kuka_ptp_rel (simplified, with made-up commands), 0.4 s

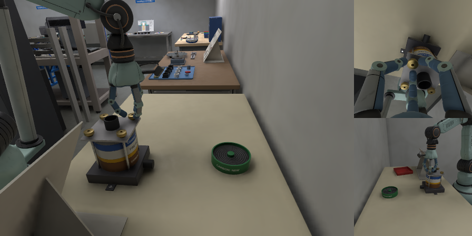R joints -16 -7 110 -3 67 127, 343 95 177, -1 0 -100, -34 -94 0, 29, tips 0 -22 146, 19 11 146, -20 11 146. Torso joints 168. Base. Camera 500 -430 431, -4 88 -47, 100 2 -5

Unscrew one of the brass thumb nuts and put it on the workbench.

PTP_REL {A1 0.19, A2 0.34, A3 1.11, A4 0.09, A5 -1.73, A6 38.53}
GRIP(20.5)
SET_thumb({thumb_x 0.0, thumb_y 5.5, thumb_z -0.3})
SET_index({index_x -4.7, index_y -2.2, index_z -0.2})
SET_middle({middle_x 4.3, middle_y -2.1, middle_z 0.0})
